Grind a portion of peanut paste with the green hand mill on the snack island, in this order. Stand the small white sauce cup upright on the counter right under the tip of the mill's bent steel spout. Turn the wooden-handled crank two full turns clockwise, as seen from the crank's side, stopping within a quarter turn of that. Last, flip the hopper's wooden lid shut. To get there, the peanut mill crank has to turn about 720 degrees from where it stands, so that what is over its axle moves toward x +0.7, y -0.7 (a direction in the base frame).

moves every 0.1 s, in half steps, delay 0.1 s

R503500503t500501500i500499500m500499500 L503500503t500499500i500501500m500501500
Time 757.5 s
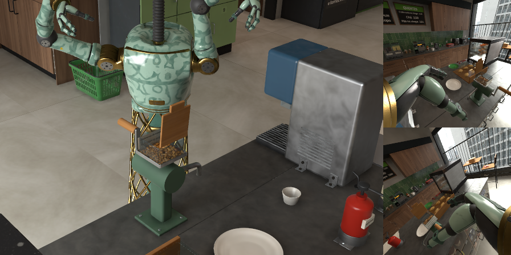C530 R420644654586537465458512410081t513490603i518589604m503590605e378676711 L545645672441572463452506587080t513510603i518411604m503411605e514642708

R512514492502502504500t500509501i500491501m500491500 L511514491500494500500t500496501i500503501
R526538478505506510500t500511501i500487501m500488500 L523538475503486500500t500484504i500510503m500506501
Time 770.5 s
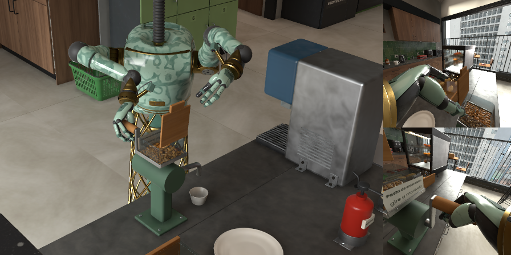C530 R460718607539582458427500432000t511541601i517537603m503541603e414673671 L512672588427563474486524596074t513505604i517420607m504416606e525657676

L497492503
L499500507
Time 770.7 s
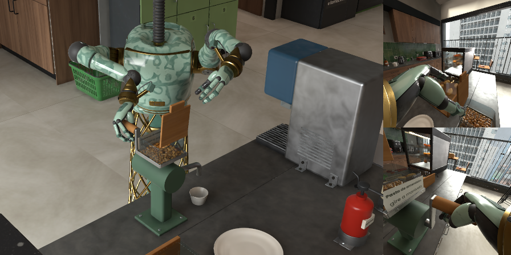C530 R460718607539582458427500432000t511542601i517537603m503541603e414673671 L512670587426562473486524596074t513505604i517420607m504416606e526659674

hold
R497498503t509528480
R480502487
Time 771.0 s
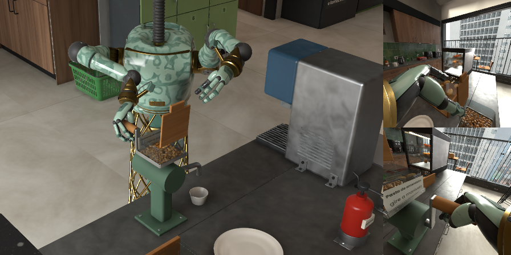C530 R460718607539582458427500432000t511542601i517536603m503541603e414673671 L512670587426562473485525596074t513505604i517420607m504416606e526659674

R459508468
R437530447
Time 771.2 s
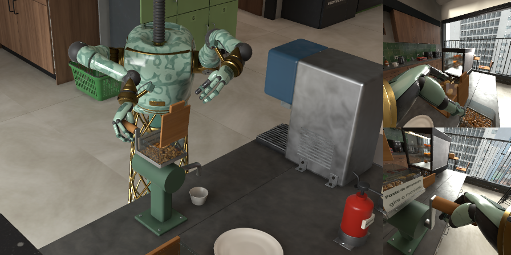C530 R460718606539582458427500432000t511541601i517536603m503541603e413673671 L512669587426561473485525596074t513505604i517420607m504416606e526659674

R425558433i497478484
R428588439
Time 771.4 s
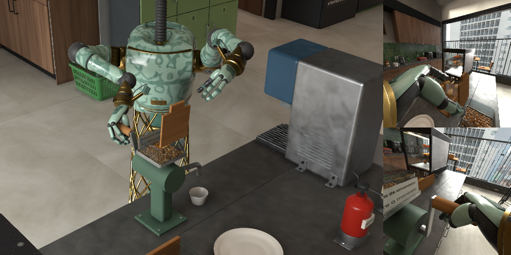C530 R455720601539582458427499431000t511541601i517536603m503541603e411676671 L513669589426561472485525596074t513505604i517420607m504416606e526660673

R447612457t508529479i497479485e496570480
R481620482i497479486 L500500500
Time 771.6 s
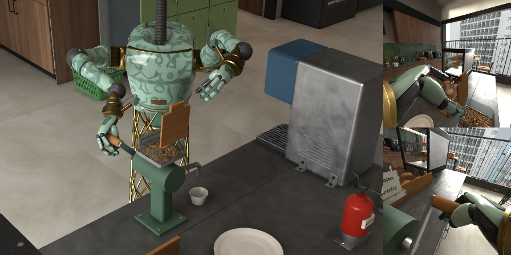C530 R447728595539582459427500431000t511541601i517536603m503541603e410681669 L512670588426561473485525596074t513505604i517420607m504416606e526661672

R506612508 L507496510
R528602532
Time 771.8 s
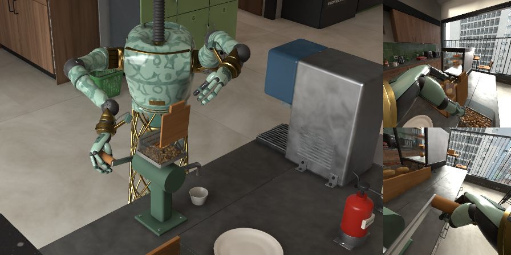C530 R444741591539583459427501432000t511542601i517536603m503541603e410688667 L511670586426562473485525596074t513505604i517420607m504416606e526660673

R549594551i497478485
R568572565
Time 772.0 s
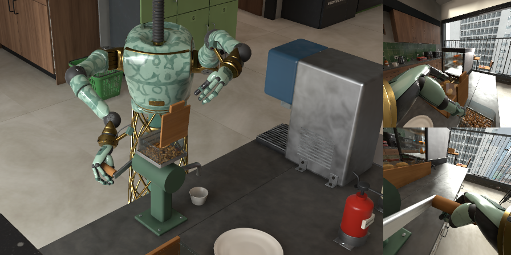C530 R446752593539583459427500432000t511542601i517536603m503541603e411694666 L511670586426562473485525596074t513505604i517420607m504416606e526660673

R584546578
R591516584e545524490
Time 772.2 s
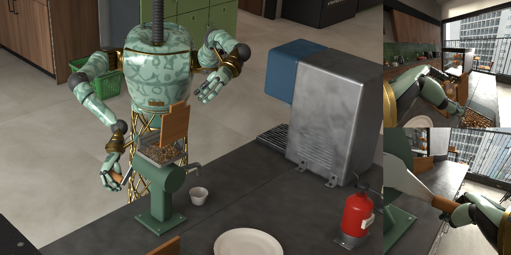C530 R451760599539583459427501431000t511542601i517536603m503541603e414698665 L511670586426562473485525596074t513505604i517420607m504416606e526659674

R592484586e548510490
R586452580e544490491
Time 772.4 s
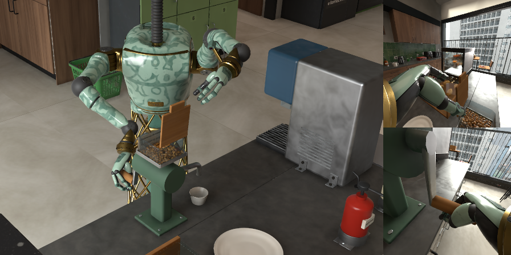C530 R460763607540582459427501432000t511542601i517536603m503541603e418700664 L510670586426562473486525596074t513505604i517420607m504416606e526658674

R573424571
R553404552
